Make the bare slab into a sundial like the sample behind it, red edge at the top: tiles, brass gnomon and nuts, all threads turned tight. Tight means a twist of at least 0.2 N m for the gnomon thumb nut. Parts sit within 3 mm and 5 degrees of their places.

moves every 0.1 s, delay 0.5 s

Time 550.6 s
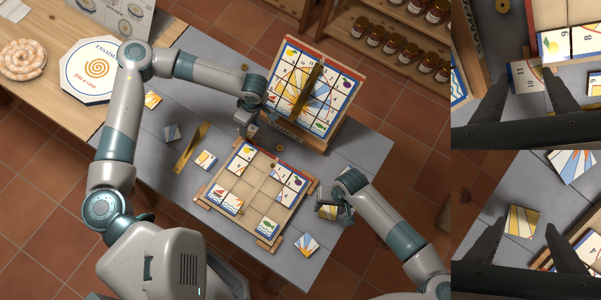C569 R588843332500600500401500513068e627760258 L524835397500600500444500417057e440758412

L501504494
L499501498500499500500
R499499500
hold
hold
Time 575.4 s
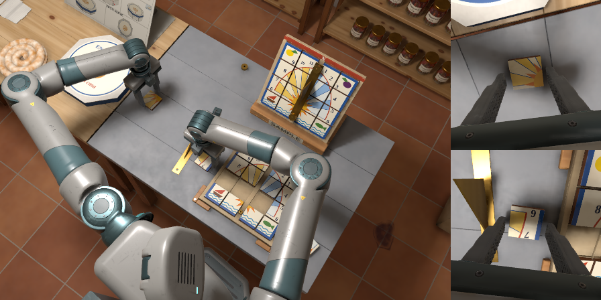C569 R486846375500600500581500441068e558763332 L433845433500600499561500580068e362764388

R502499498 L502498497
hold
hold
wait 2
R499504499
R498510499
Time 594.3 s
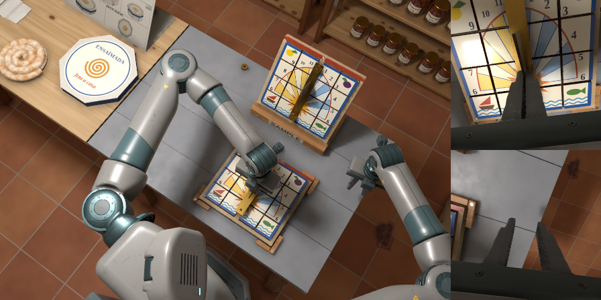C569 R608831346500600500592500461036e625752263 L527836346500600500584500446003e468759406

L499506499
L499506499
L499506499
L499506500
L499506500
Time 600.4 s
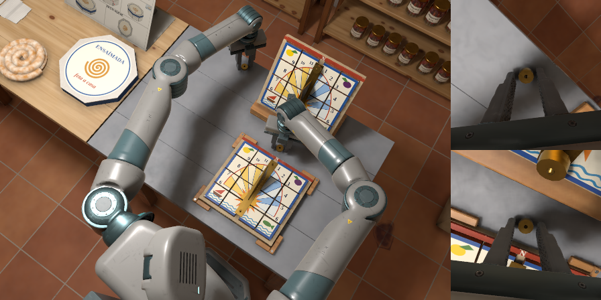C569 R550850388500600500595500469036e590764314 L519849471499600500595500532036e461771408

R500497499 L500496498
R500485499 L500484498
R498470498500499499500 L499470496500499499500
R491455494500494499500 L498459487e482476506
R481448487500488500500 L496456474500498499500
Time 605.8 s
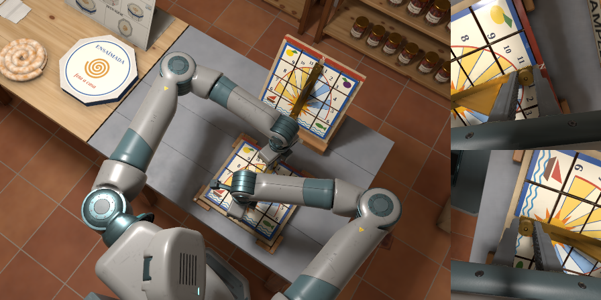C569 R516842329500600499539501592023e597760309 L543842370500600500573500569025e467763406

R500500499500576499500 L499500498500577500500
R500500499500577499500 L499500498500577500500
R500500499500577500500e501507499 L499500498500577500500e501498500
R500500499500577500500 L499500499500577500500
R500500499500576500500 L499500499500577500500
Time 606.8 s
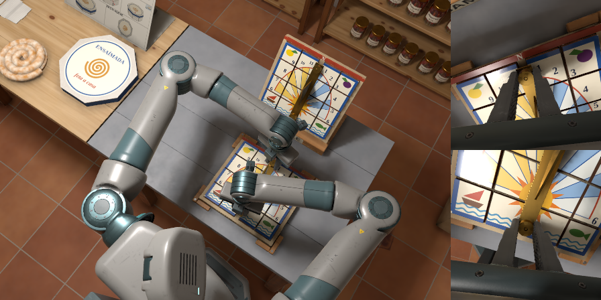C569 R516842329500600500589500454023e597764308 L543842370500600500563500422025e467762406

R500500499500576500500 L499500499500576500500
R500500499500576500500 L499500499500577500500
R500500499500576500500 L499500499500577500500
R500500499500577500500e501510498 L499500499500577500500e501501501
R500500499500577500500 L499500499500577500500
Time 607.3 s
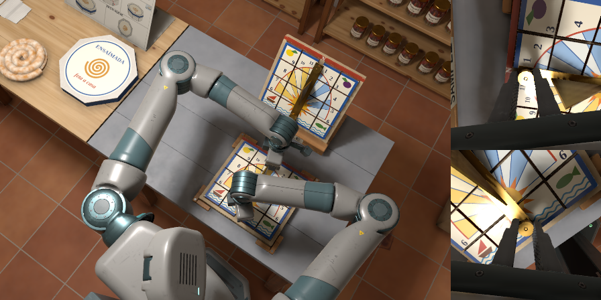C569 R516842329500600500503500400023e597768308 L543842370500600500463500407025e467762406

R501500499500577500500 L499500499500576500500
R501500499500577500500 L499500499500576500500e502499499
R501500499500577500500 L499500499500576500500
R501500499500576500500 L499500499500577500500
R501500499500576500500e501511497 L499500499500577500500e501500500
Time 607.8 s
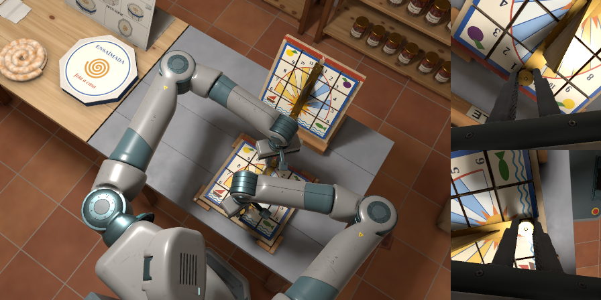C569 R516842329500600500415500448023e597772307 L543842370500600500401500486025e467761406

R501500499500576500500 L499500499500577500500
R501500499500576500500 L499500499500576500500
R500500499500560500500 L499500499500560500500
R500500499500537500500 L499500499500537500500
hold
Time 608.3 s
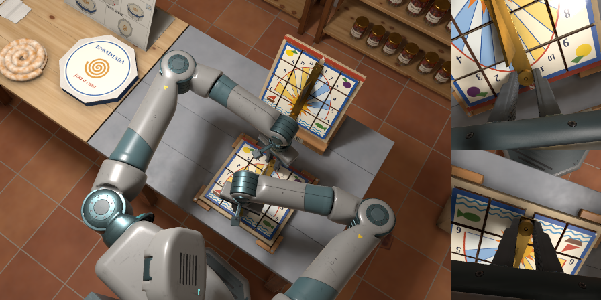C569 R516842329500600500413500549023e597777307 L543842370500600500439500580025e467761406

hold
hold
hold
R500500499500478500510 L499500499500477500510e500498500
R500500499500455500500 L499500499500454500508
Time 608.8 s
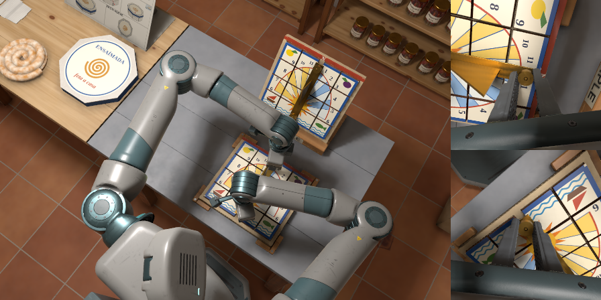C569 R516842329500600500484500599023e597781306 L543842370500600500526500597025e467761406

R500500499500436499500e502487501 L499500499500436500500
R500499499500428500500 L500499499500428500500
R499499499500425500500 L500499499500425500500
R499499499500424500500 L499499499500423500500e500501500
R499499499500423500500 L500499499501423500500
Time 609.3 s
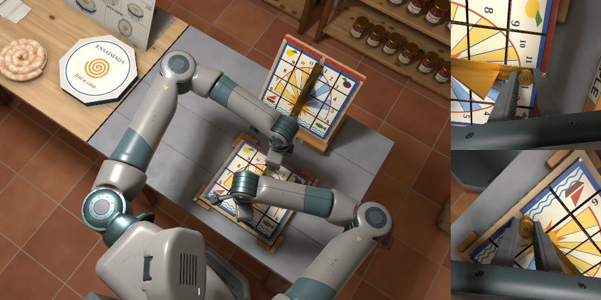C569 R516842329500600500485500599023e597781306 L543842370500600500526500596025e467761406

R500499499500423500500 L500499499501423500500
R500499499500423500500 L500499499500423500500
R500499499500423500500e502488500 L500499499500423500500e501502501
R499499499500423500500 L499499499500423500500
R499499499500423500500 L499499499500423500500
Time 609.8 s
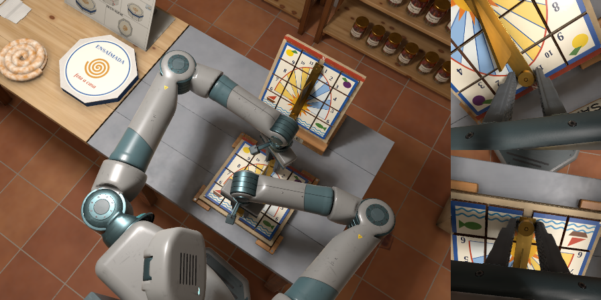C569 R516843329500600500411500546033e597776307 L543843370500600499436500577033e467761406

R499499499500423501500 L499499499500423500500e500500500
R500499499500423501500 L500499499500423500500
R500500499500423500500 L500499499500423500500
R500500499500423500500e501488500 L500499498500423500500
R500499499500423500500 L499499499500423500500
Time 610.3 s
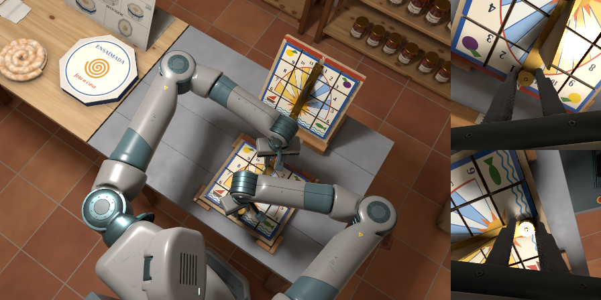C569 R516843329500600500417500444033e597772308 L543842370500600500402500482033e467761406

R500499499500423500500 L499499499500423500500e500501500
R499499499500423500500 L499499499499423500500
R500499499500423500500 L500499499499423500500
R500499499500423500500 L500499499500424500500e501503500
R500499499500423500500 L500499499500424500500
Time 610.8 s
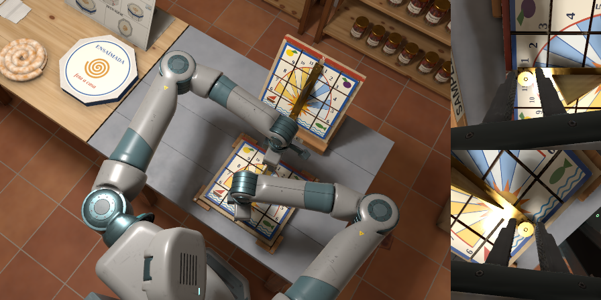C569 R516843329500600500509500400033e597768308 L543842370500600500468500405033e467762406

R499499499500423500500 L500499499500423500500e502502500
R499500499500423500500 L500500499500423500500
R500500499500423500500 L500499499500423500500e501502500
R500499499500424500500 L499499499500423500500
R500499499500425500481e498490501 L499499499500425500482e501501501
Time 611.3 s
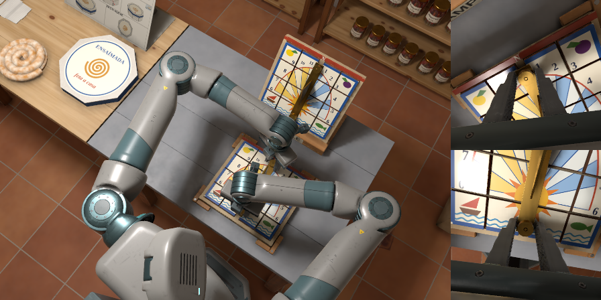C569 R516843329500600500591500459033e597764308 L543842370500600500567500426033e467763406

R500499499500442500500 L499499499500442500500
R500499499501465500500 L499499498500465500500
hold
R500499499500496500500 L499499498500496500500
R500499499500518500500 L499499498500518500500
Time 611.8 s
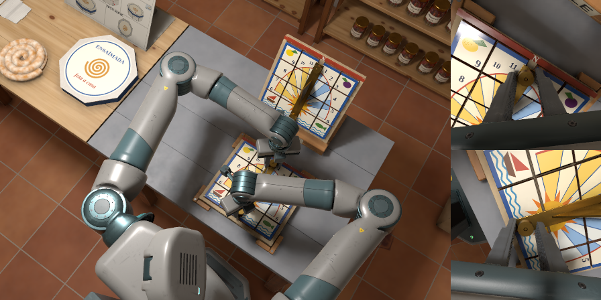C569 R516843329500600499580500560033e597761308 L543842370500600500597500523033e467763406

R500499499500542499500 L499499499500542500500
R500499499500561499500 L499500499500562500500e500499500
R500499499500571499500 L499500499500572500500
R500499499500574500500 L499500498500575500500
R500499499500576500500 L499500498500576500500
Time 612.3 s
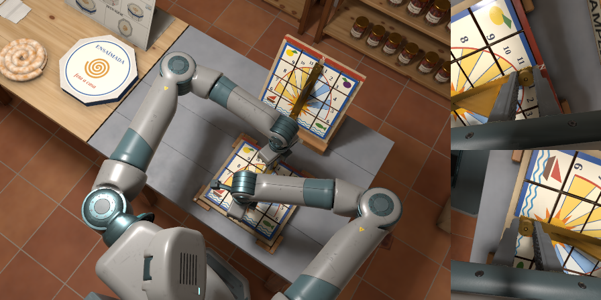C569 R516843329500600500540500591023e597759309 L543842370500600500574500568025e467763406

R500499499500576500500e502507498 L499500498500577500500e501500500
R500499499500577499500 L499500498500577500500
R500499499500577499500 L499500498500577500500
R500499499500576499500 L499500499500577500500e502499499
R500499499500576500500 L499500499500578500500
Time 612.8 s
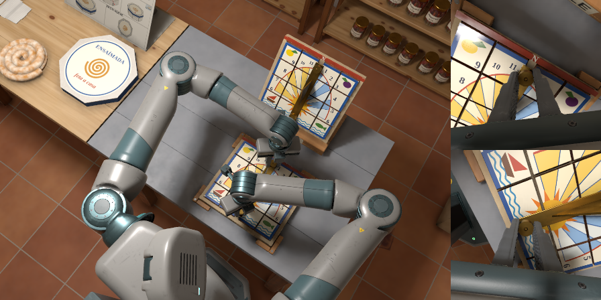C569 R516843329500600500592500539023e597762308 L543842370500600500600500499025e467763406

R500500499500576500500 L499500499500578500500
R500500499500577500500e501509498 L499500499500577500500
R501500499500577500500 L499500499500577500500
R501500499500577500500e503506497 L499500499500577500500e501498500
R501500499500576500500 L499500499500576500500
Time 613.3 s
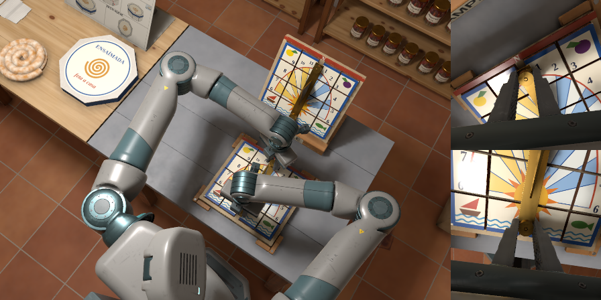C569 R516843329500600500579500439023e597765308 L543842370500600500549500413025e467762406

R501500499500576500500 L499500499500576500500
R501500499500576500500 L499500499501576500500
R500500499500577500500e502510498 L499500499501577500500e501499500
R500500499500577500500 L499500499501577500500
R500500498500576500500 L499500499500577500500
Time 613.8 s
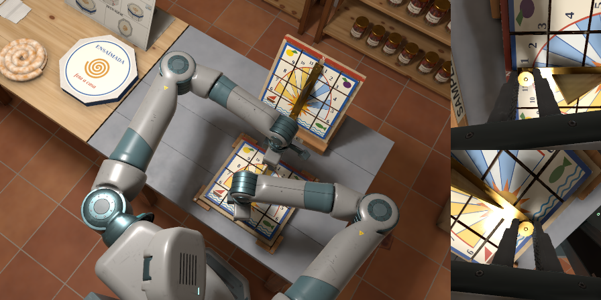C569 R516843329500600500486500401023e597769308 L543843370500600500448500415025e467762406

R500500498500576500500 L499500499500576500500e500500500
R500500498500576500500 L499500499500576500500
R500500498500577500500 L499500499500576500500
R500500498500577500500 L499500499500577500500e500500500
R500500499500576500500 L499500499500577500500
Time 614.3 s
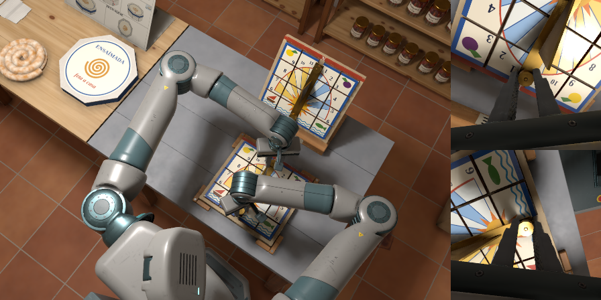C569 R516843329500600500407500464023e597772307 L543843370500600500400500504025e467761406

R500500499500576500500 L499500499500577500500
R500500499500564500500 L500500499500564500500
R500500499500542500500 L500500499500541500500
hold
hold
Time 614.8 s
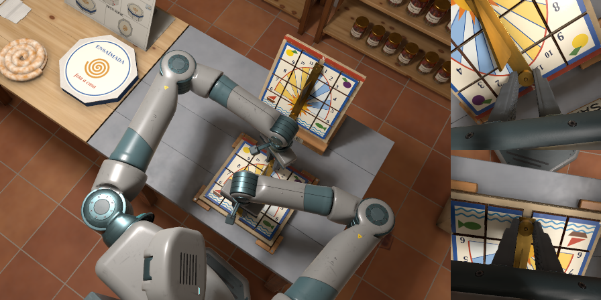C569 R516843329500600500422500563023e597777307 L543843370500600500454500589025e467761406

hold
hold
hold
R500500499500478500510 L499500499500478500510e500499500
R500500499500455500500e503490500 L499500499500455500508
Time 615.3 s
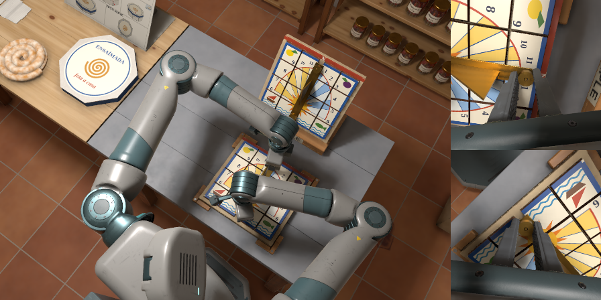C569 R516843329500600500488500599023e597782306 L543843370500600500528500596025e467761406

R500499499500436500500 L500499499500436500500
R499498499500428500500 L500498499500428500500
R499499499500425500500 L500498499500424500500e500500500
R499499499500423500500 L500499499500423500500
R500499499500423500500 L500499499500423500500
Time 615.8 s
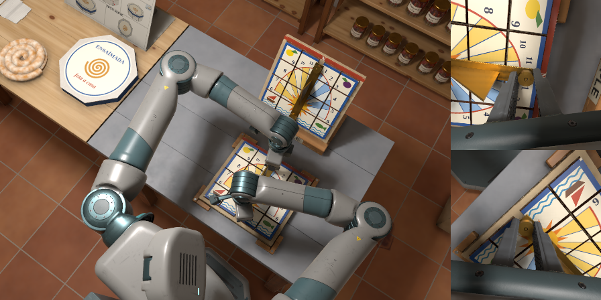C569 R516843329500600500485500599033e597782306 L543843370500600500526500596035e467761406

R499499499500423501500e503486499 L500499499500423500500
R500499499500423500500 L499499499501423500500
R500499499500423500500 L499499499501423500500
R500500498500423500500 L499500499500423500500e502500499
R499499499500423500500 L500499498500423500500
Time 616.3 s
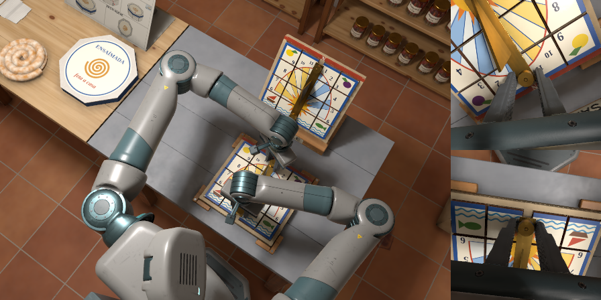C569 R516843329500600500411500546033e597777307 L543843370500600500436500577033e467761406

R499499499500423501500 L500499499500423500500
R500499499500423500500 L500499499500423500500
R500499499500423500500e502489499 L500499499500423500500
R500499499500423500500 L500499499500423500500
R499499499500423500500 L500499499500423500500
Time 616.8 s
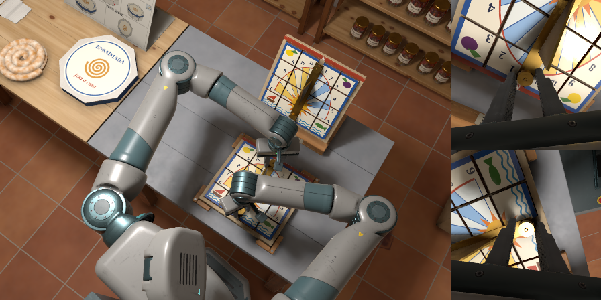C569 R516843329500600500417500444033e597771308 L543843370500600500402500482033e467762406

R499500499500423500500 L499500499499423500500e502502499
R500500499500423500500 L499499499499423500500
R500499499500423500500 L499499499500423500500
R500499499500424500500 L500499499500424500500
R500499499500424500500e499491500 L500499499500424500500e501503501
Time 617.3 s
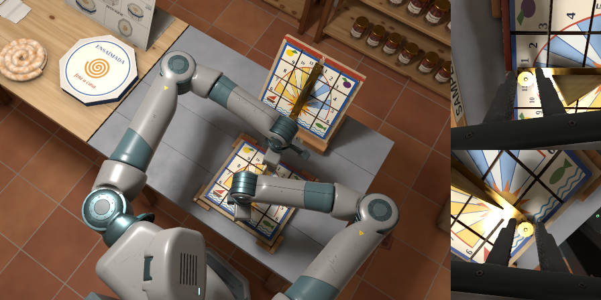C569 R516843329500600500509500400033e597768308 L543843370500600500468500405033e467762406

R500499499500423500500 L500499499500423500500
R500499499500423500500 L499499499500423500500e501501500
R500499499500423500500 L499499499500423500500
R499499499500423500500 L500499499500423500500
R499499499500425500481 L500499499500425500482e501501500
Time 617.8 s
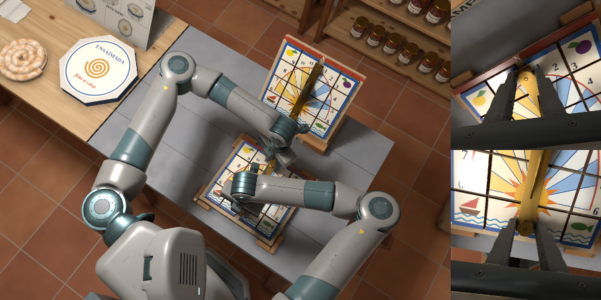C569 R516843329500600500591500459033e597764308 L543843370500600500567500426033e467763406

R499500499500442500500 L500499499500442500500
R500500499500465500500 L499499498500465500500
hold
R500500499501496500500 L499499499500496500500
R500500499501517500500e500500499 L499499499500518500500
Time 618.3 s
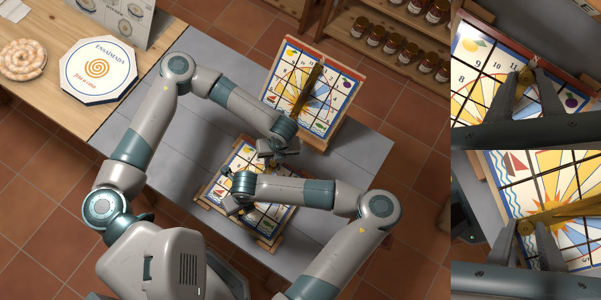C569 R516843329500600500580501560033e597761308 L543843370500600500597500523033e467763406

R500500499500542500500 L499499499500542500500
R500500499500562500500 L500500498500561500500
R500500499500572499500 L500500498500571500500e501500500
R500500499500575499500 L500500498500575500500
R500500499500576499500 L499500498500576500500
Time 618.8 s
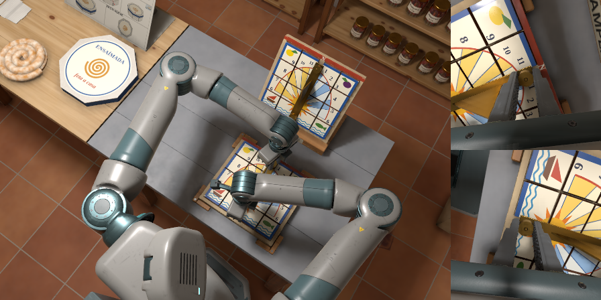C569 R516843329500600500541501591023e597760309 L543843370500600500574500568024e467763406

R500500499500576500500e502507498 L499500498500577500500
R500500499500576500500 L499500498500577500500e502499499
R500500499500576499500 L499500498500577500500
R500500499500577499500 L499500498500577500500
R500500499500577499500 L499500498500577500500e500499500
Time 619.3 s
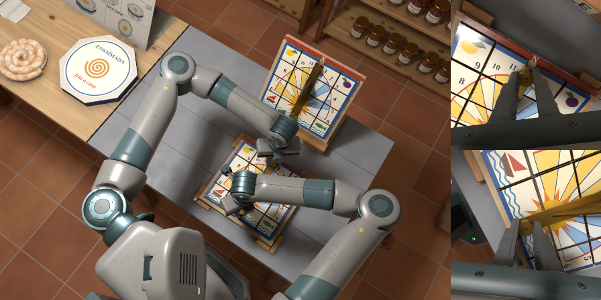C569 R516843329500600500592500539023e597762308 L543843370500600500600500499023e467763406

R501500499500577499500 L499500498500577500500
R501500499500576500500 L499500499500577500500
R501500499500576500500 L499500499500577500500
R501500499500576500500e501510498 L499500499500577500500e501499501
R501500499500577500500 L499500499500577500500
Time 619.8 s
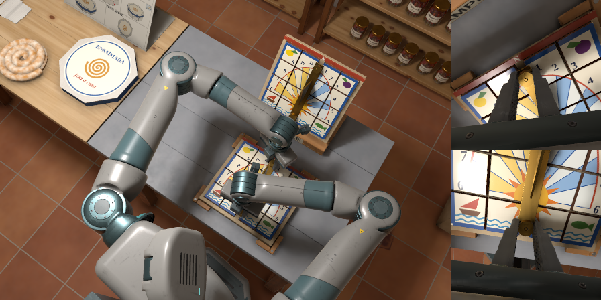C569 R516843329500600500579500439023e597765308 L543843370500600500549500413023e467762406

R501500499500577500500 L499500499500577500500
R501500499500577500500 L499500499500577500500
R501500499499577500500e500512498 L499500499500577500500e501499501
R500500498499576500500 L499500499500576500500
R500500498500576500500 L499500499500576500500
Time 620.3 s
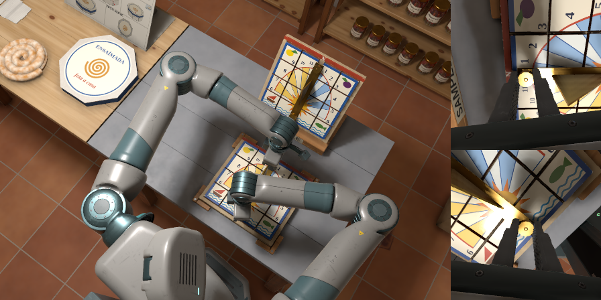C569 R516843329500600500486500401023e597769308 L543843370500600500448500415023e467762406

R500500498500576500500 L499500499500576500500e500500500
R500500498500577500500 L499500499500577500500
R500500498500577500500e501512497 L500500499500577500500
R500500498500577500500 L500500499500577500500
R500500498500576500500e500509498 L500500499500576499500e500499500
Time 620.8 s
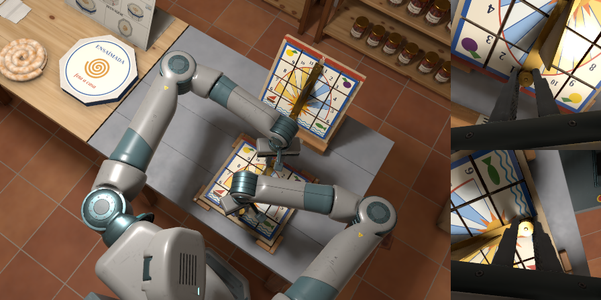C569 R516843329500600500411500454023e597773307 L543843370500600500400500494023e467761406

R500500499500576500500 L500500499500576499500
R500500499500564500500 L500500499500564500500
R500500499500542500500 L500500499500542500500
hold
hold
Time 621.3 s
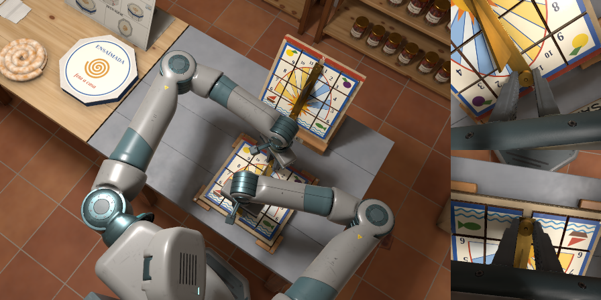C569 R516843329500600500423500564023e597778307 L543843370500600500455500589023e467761406

hold
hold
hold
R500500499500477500510 L500500498500477500510
R500500499500454500500 L500500498500454500500e500500500
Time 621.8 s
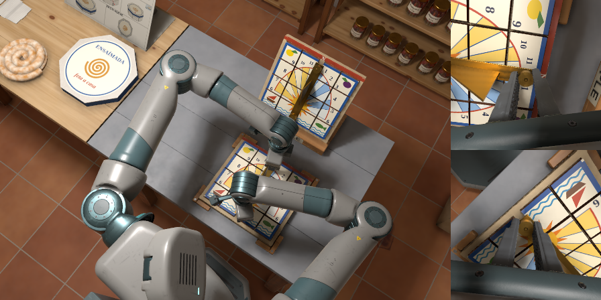C569 R516843329500600500488500599023e597781306 L543843370500600500529500596023e467761406

R500500499500435500500 L500499499500435500500
R499499499500428500500 L500498499500427500500
R499499499500425500500e502488500 L499498499500424500500
R499499499500424500500 L499499499500423500500
R499499499500423500500 L500499499500423500500
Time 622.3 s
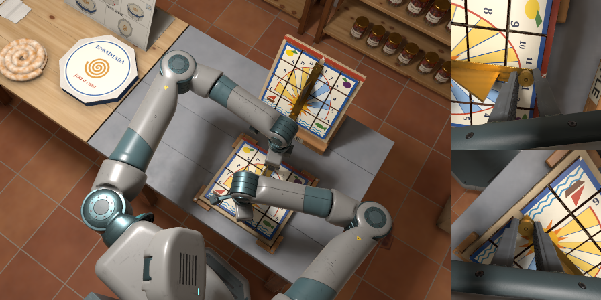C569 R516843329500600500486500599033e597781306 L543843370500600500527500596033e467761406

R499500499500423500500 L500500499500423500500e500501500
R500499499500423500500e502487500 L500499499500423500500
R500499499500423501500 L500499499500423500500
R500499499500423501500 L500499499500424500500
R500500498500423500500 L499500499500424501500
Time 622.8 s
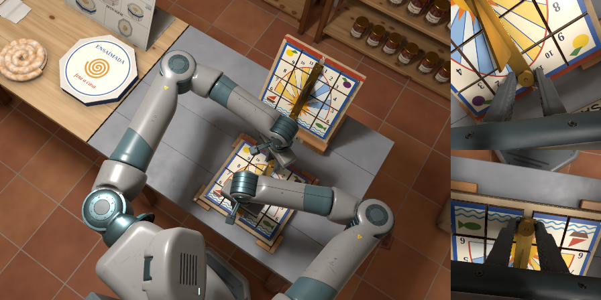C569 R516843329500600500411500546033e597777307 L543843370500600500436500577033e467761406

R500499499500423500500 L499499499500423501500
R500499499500423500500e499488501 L499499499500423500500
R499499499500423500500 L500499499500423500500
R499499499500423500500 L500499499500423500500e500501500
R499499499500423500500 L500499499500423500500
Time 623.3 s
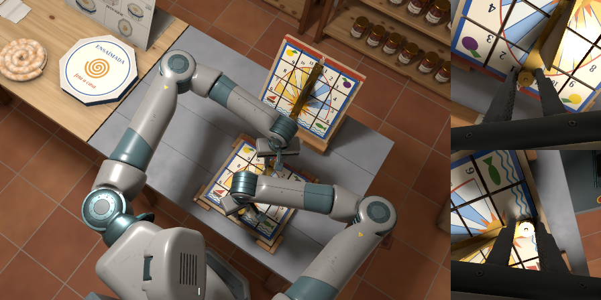C569 R516843329500600500417500444033e598772307 L543843370501600500402501482033e467761406

R500499499500423500500 L500499499500423500500
R500499499500423500500 L500499499500423500500e500501500
R500499499500423500500 L499499499500423500500
R500499499500423500500 L499499499500423500500
R499499499500423500500e500490501 L499499499499423500500e502502501
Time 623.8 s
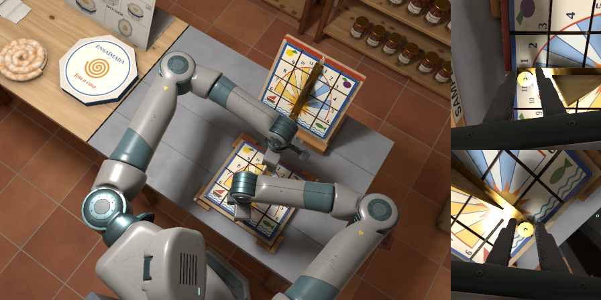C569 R516843329500600500498500400033e597768308 L543843370500600500458500409033e467763406

R499499499500423500500 L500499499499423500500
R500500499500423500500 L500499499500423500500
R500500499500423500500 L500499499500423500500
R500499499500423500500 L500499499500423500500e501502500
R500499499500425500481 L500499499500425500481
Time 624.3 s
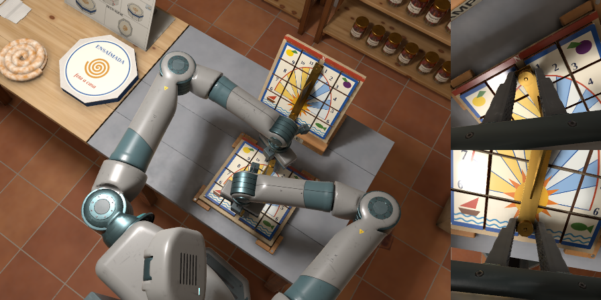C569 R516843329500600500591500459033e597764308 L543843370500600500567500426033e467763406

R500499499500443500500e499493500 L499499499500442500500
R500499499500466500500
L499499499500485500500
R500499499500496500500 L499499499500496500500
R500499499500517500500 L499499499500517500500
